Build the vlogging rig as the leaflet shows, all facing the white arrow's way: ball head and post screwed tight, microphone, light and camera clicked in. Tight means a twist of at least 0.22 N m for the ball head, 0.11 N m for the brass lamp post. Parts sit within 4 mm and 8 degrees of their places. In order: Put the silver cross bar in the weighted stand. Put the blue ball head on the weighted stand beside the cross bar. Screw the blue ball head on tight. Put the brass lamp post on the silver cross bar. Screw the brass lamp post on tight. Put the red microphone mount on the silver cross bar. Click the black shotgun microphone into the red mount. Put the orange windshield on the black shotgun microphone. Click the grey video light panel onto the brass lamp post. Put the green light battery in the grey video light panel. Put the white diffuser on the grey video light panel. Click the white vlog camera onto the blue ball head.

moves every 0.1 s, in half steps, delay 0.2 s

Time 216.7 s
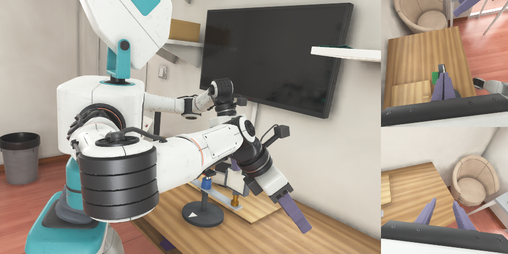C516 R573594390566574510514500401054e484543322 L549595457527591468422501437002e509565543

L500500500498500499500
L496486507
L489464514
L489456519
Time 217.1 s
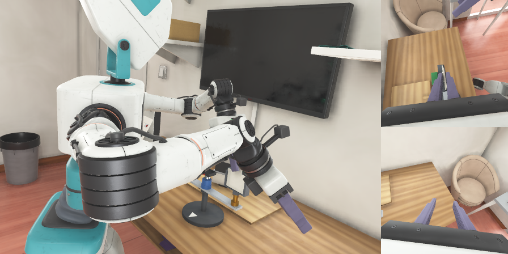C516 R573594390566574510514500401054e484543322 L548595457528590467422501437012e509565544

L490464522
L495478527500492496500
L503488539499480490500
L509494552498468483500
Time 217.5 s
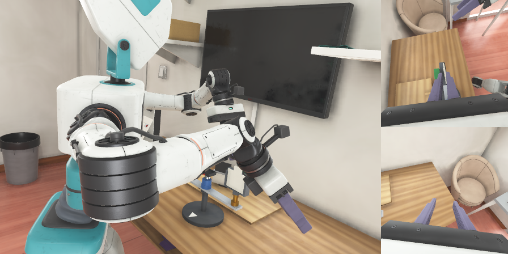C516 R573594390566574510514500401054e484543322 L546586461528590467422501437012e508562546

L515500565495456476540
L520506577490450473540
L521508582484448472540
L521510587480446474540
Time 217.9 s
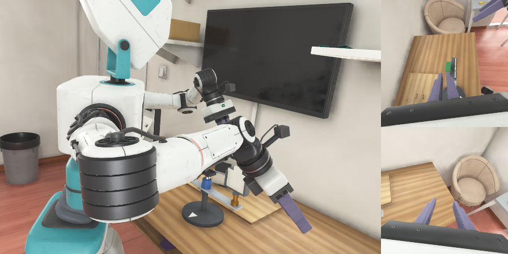C516 R573594390566574510514500401054e484543322 L549586473549583475443509418012e503562555

L519514590475446479540
L519522595470446487540
L517528598465446496540
L515534597465448507531
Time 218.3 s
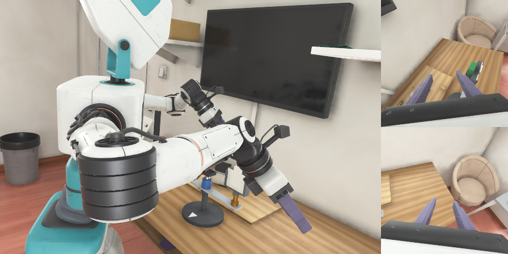C516 R573594390566574510514500401054e484543322 L553588493571569487481500402087e492569568

L512538593467452517500
L509544587468454527500
L504546579471456534500
L501548573474458540500
